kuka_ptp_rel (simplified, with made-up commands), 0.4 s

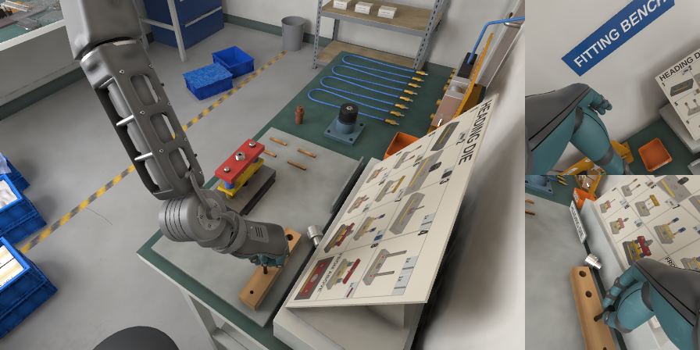R joints 57 72 -114 61 -4 38 64, 401 -571 101, -1 -1 -100, 71 71 -1, 6, tips 15 35 124, 24 55 125, 6 56 125, -10 40 63. L joints 92 16 -85 112 57 -97 92, 456 -57 497, 0 0 -100, -100 0 0, 96, tips 15 12 123, 21 -106 124, 4 -106 125, -13 -107 122. Torso joints 626. Camera 571 -803 658, -39 55 -74, 83 56 -3

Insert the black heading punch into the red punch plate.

R: PTP_REL {A1 0.37, A2 0.30, A3 -0.13, A4 0.41, A5 -0.38, A6 -0.08, A7 0.32}
R: GRIP(0.0)
R: SET_thumb({thumb_x -0.6, thumb_y 1.4, thumb_z -0.3})
R: SET_index({index_x -1.0, index_y -0.3, index_z -0.6})
R: SET_middle({middle_x -0.8, middle_y -1.0, middle_z 0.1})
R: SET_ring({ring_x 0.0, ring_y 1.0, ring_z -3.8})
